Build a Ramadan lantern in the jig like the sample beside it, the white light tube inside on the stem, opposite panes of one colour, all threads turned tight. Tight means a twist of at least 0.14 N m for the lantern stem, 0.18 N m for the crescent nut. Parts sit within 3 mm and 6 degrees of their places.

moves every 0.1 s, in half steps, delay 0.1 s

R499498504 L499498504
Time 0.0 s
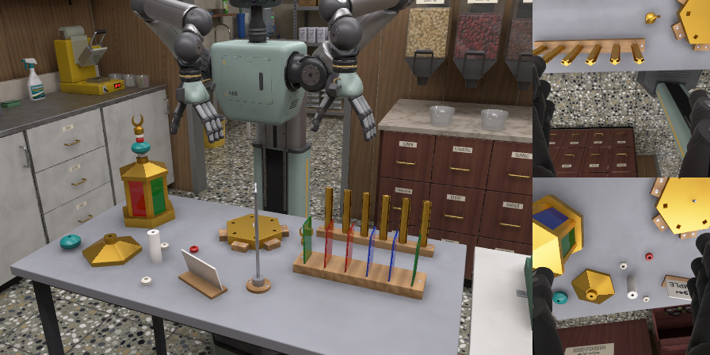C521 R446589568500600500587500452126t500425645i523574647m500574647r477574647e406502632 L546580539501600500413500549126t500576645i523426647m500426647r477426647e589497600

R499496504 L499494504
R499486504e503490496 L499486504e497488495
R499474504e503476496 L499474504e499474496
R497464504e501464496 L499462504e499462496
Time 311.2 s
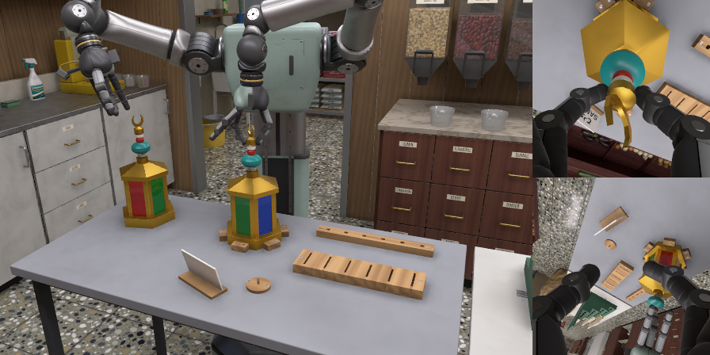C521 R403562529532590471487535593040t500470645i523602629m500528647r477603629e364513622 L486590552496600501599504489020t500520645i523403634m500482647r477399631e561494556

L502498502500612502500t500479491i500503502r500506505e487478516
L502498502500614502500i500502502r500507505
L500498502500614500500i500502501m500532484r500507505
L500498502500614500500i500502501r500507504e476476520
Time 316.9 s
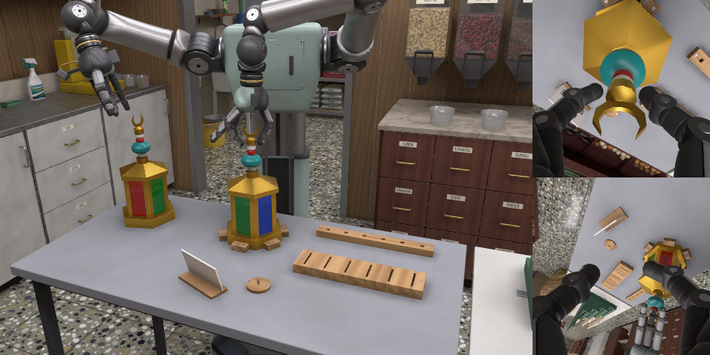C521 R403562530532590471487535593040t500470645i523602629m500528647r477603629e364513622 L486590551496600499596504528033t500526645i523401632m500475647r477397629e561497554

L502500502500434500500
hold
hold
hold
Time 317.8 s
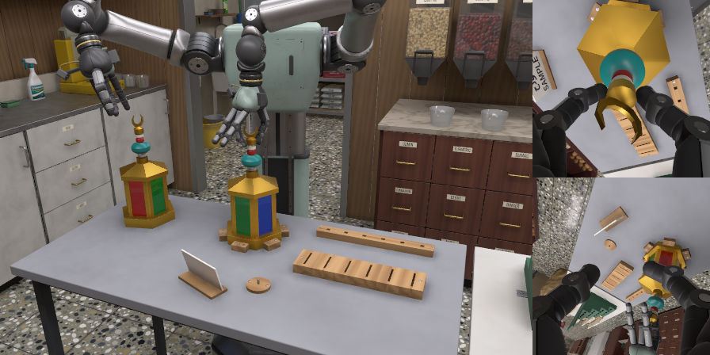C521 R403562529532590471487535593040t500470645i523602629m500528647r477603629e364513622 L486590551497600498580504560025t500522645i523402633m500480647r477397629e560497553

L504498503500550502500t500496499i500496496m500507498
L502500502500578502500t500489496i500498498m500519492r500503502
L502500502500600500500t500482492i500501501m500529485r500506505e496486510
L504498503500612500500t500479491i500504503m500532483r500506505
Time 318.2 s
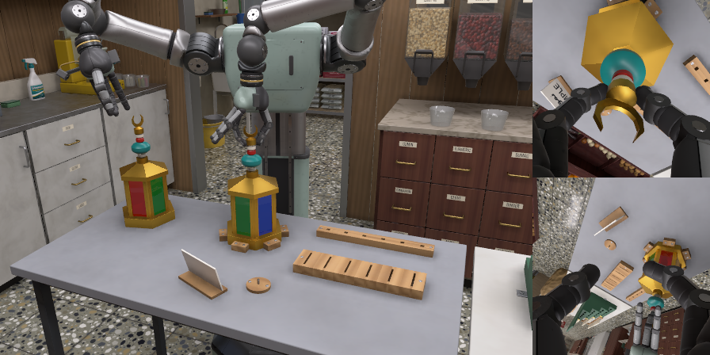C521 R403562530532590471487535593040t500470645i523602629m500528647r477603629e364513622 L486590551496600499598504519021t500520645i523403634m500482647r477399631e561495555

L502498502500614500500t500479491i500505504r500506505
L502498502500614500500i500505504m500532483r500506505e488478514
L504498503500614500500i500505504m500532484r500507505
L504498503500614502500r500507505
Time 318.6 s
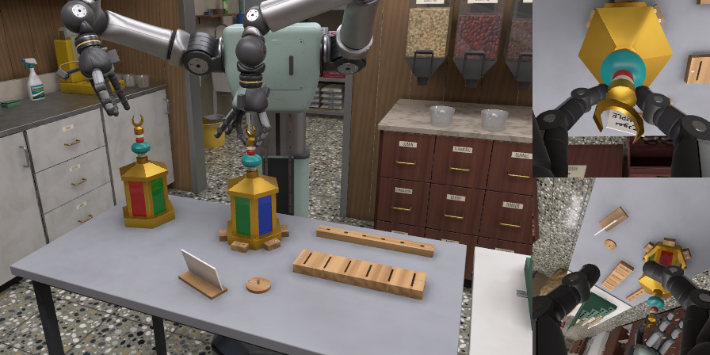C521 R403562529532590471487535593040t500470645i523602629m500528647r477603629e364513622 L486590551497600503579504439020t500520645i523408638m500482647r477406636e560491558

L502498502500612502500e483478519
L502498502500614500500r500505503
L504498503498612500500
L502498502500614500500e476474524
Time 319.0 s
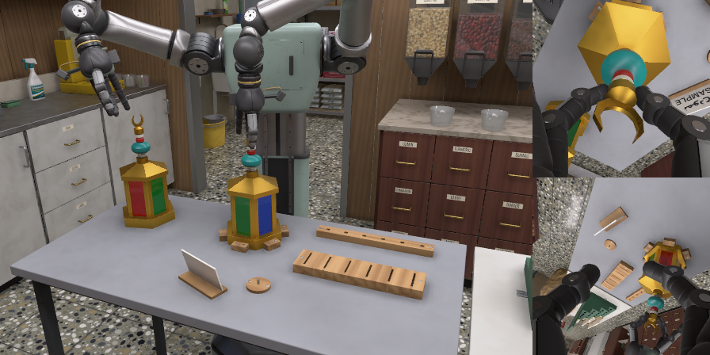C521 R403562529532590471487535593040t500470645i523602629m500528647r477603629e364513622 L486590551500600504506504400020t500520645i523412641m500483647r477413641e556486562

L502498502500612500500r500502501
L504498503500614502500
L504498503500612502500r500502501e477476529
L504498503500614500500
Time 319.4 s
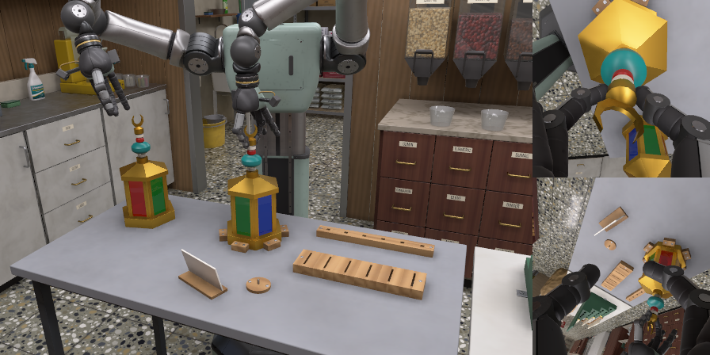C521 R403562530532590471487535593040t500470645i523602629m500528647r477603629e364513622 L486590551503600503430504429020t500520645i523413641m500483647r477416642e552481567

L502498502500614500500
L502498502500614500500r500502501
L504498503500612502500e478478533
L504498503500614502500
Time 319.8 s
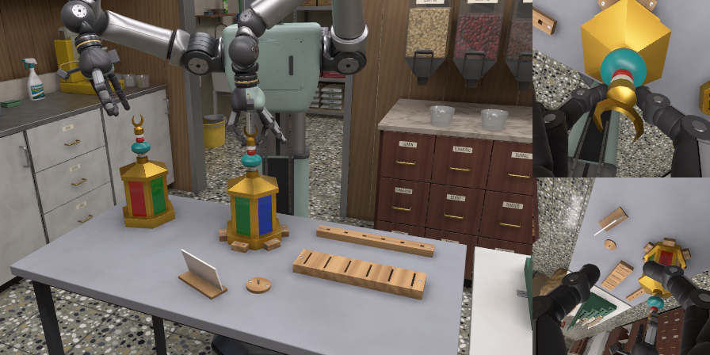C521 R403562530532590471487535593040t500470645i523602629m500528647r477603629e364513622 L486590551505600500400505506020t500520645i523413641m500483647r477417643e547476574

L504498503500614500500
L504498503500612500500e494494511
L504498503500614500500e504498501
L504498501500612502500e509502495
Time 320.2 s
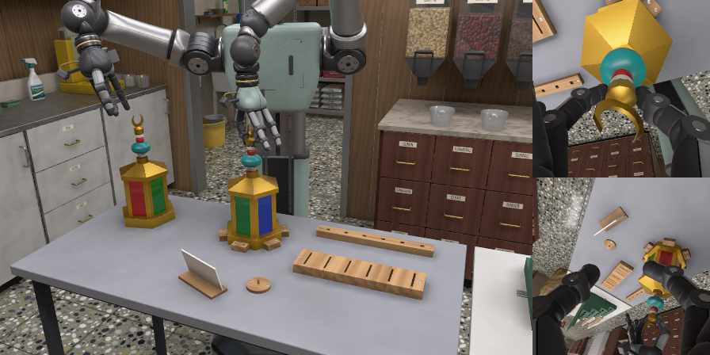C521 R402562530532590471487535593040t500470645i523602629m500528647r477603629e364513622 L486590552503600497438504579020t500520645i523413641m500482647r477418644e544472579

L504498501500612502500
L504500503500612500500
L502500502500604500500r500502501
L502498502500566500500
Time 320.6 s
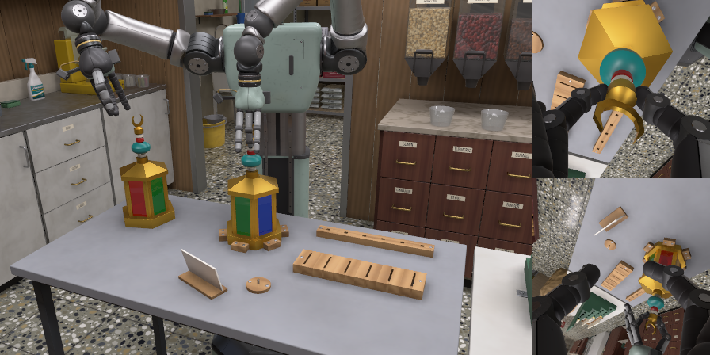C521 R403562530532590471487535593040t500470645i523602629m500528647r477603629e364513622 L487590551499600496518504598019t500520645i523413641m500483647r477418644e545470581

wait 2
L504498503500500500500
hold
Lt500484494i500499499m500525489
L502498502500498500500t500495498i500499500m500509497
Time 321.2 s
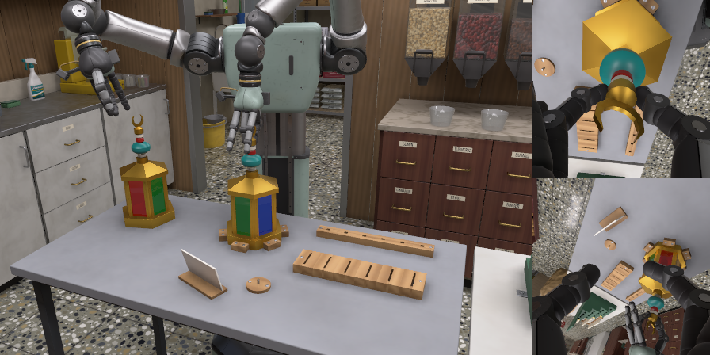C521 R403562529532590471487535593040t500470645i523602629m500528647r477603629e364513622 L487590551499600496536504593020t500520645i523413641m500483647r477420644e545469583

L502498502500494500500t500501500m500500501
L502500502500478500500i500499499m500499500
L502500502500458500500t500501500
L502500502500426500500m500500499
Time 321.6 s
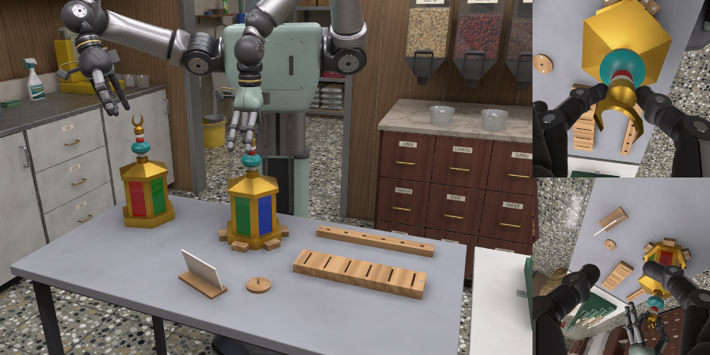C521 R403562530532590471487535593040t500470645i523602629m500528647r477603629e364513622 L486590551499600496529504596023t500521645i523413641m500480648r477420644e545470582

L502498500500400500500t500503500m500498499e504514478
L502498500500390500500t500505500i500496498m500495499r500493496
L502498502498388500500t500506500i500490493r500487492
L504498503498386500500t500503500i500489492m500497500r500486492
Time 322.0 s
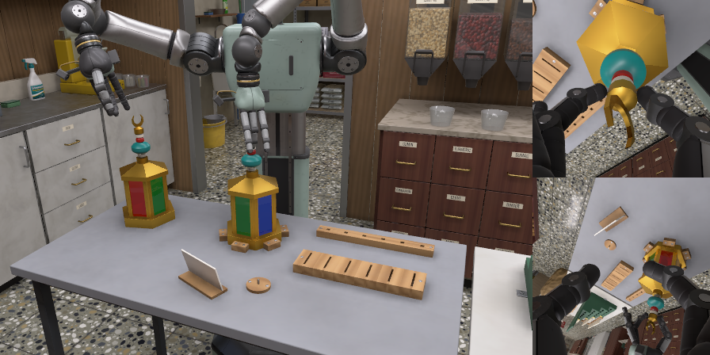C521 R403562529532590471487535593040t500470645i523602629m500528647r477603629e364513622 L486590551502600497464504593029t500524645i523412640m500478647r477418644e546472578

L502498502500386500500t500501500r500487491e507520473
L502500502500388502500t500499500i500493494r500490492
L502500502500388500500r500493494
L502498502500388500500
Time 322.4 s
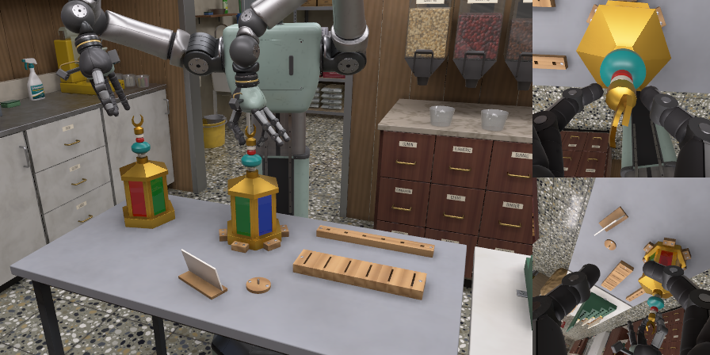C521 R403562529532590471487535593040t500470645i523602629m500528647r477603629e364513622 L486590551504600499406504534035t500527645i523401632m500475646r477402633e548477572

L504498503500386500500i500497497r500497498e509524473
L504498503500386500500
L504498503500388500500i500497497
L502500500500388500500
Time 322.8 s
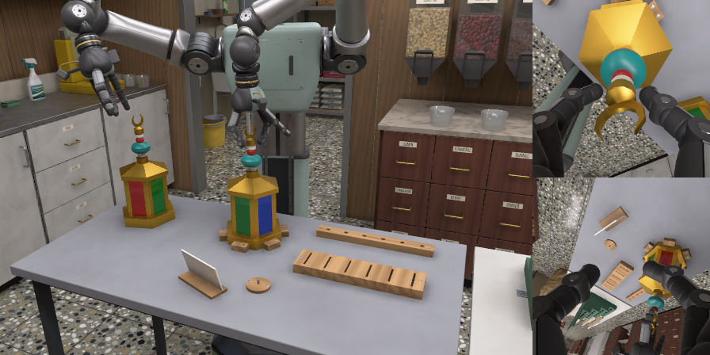C521 R403562529532590471487535593040t500470645i523602629m500528647r477603629e364513622 L486590551503600503418504443034t500526645i523400631m500475646r477398630e553484564

L502500500500388500500r500499499e514526476
L504498503500388500500
L504498503500388500500
L504498503500386500500e513526480
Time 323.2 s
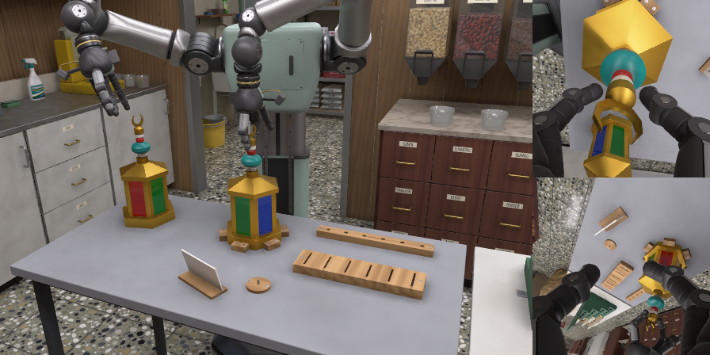C521 R403562529532590471487535593040t500470645i523602629m500528647r477603629e364513622 L486590551500600504488504401034t500526645i523400631m500475646r477399630e557490559

L504498503500388500500
L504498503500388500500
L502500502500388500500e509524483
L502500502500386500500
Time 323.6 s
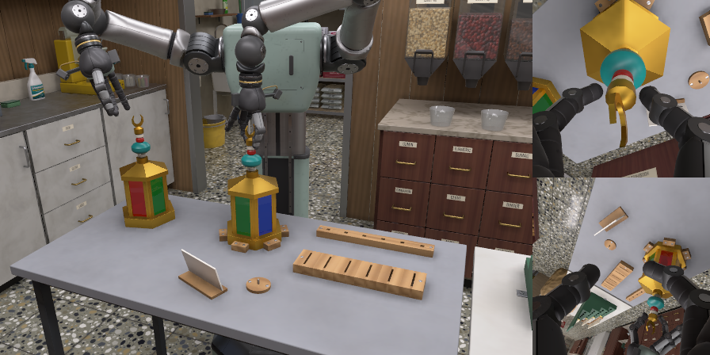C521 R403562530532590471487535593040t500470645i523602629m500528647r477603629e364513622 L486590551497600503558504419034t500526645i523400631m500475646r477399631e560494556

L503500505502386500500
L504498503500388500500e501514492
L504498503500388500500e495492505
L501498504500388500500
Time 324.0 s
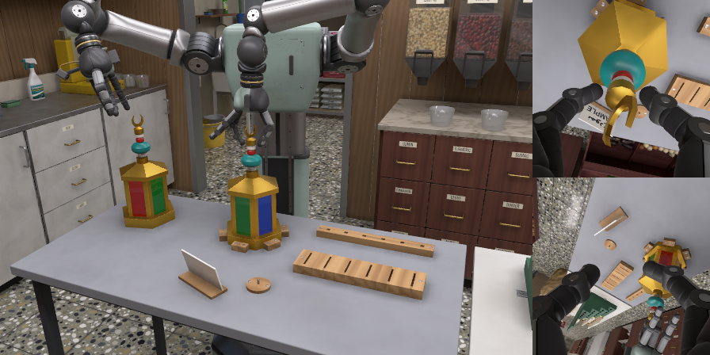C521 R403562529532590471487535593040t500470645i523602629m500528647r477603629e364513622 L486590551496600500599504490034t500526645i523400631m500475646r477399631e561498553

L501498504500396500500e492506497
L502500502500434500500
hold
L504498503500496500500
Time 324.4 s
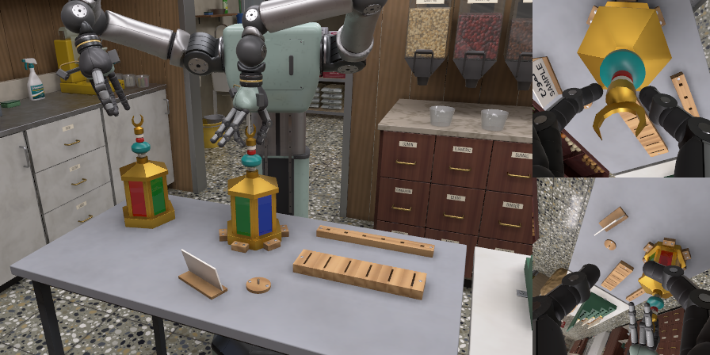C521 R403562530532590471487535593040t500470645i523602629m500528647r477603629e364513622 L486590552497600498582504556034t500526645i523400631m500475646r477399631e560498553

L504498503
Lt500498500i500497498m500501500
L502498502500502500500t500495500m500505500
L502498502500504500500t500495500
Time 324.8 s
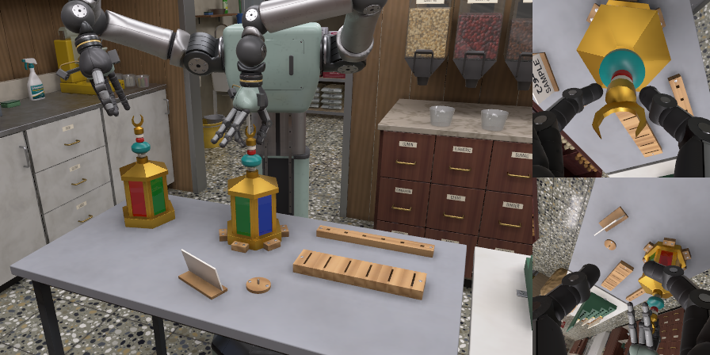C521 R403562529532590471487535593040t500470645i523602629m500528647r477603629e364513622 L486590551497600498581504558033t500526645i523399631m500475646r477399631e560498553

L504500503500508500500t500495500m500505500
L504500503500512502500t500495500m500505500
L504498503500528502500t500499500m500502500
L502498502500550500500t500492497i500502502m500512495r500500499
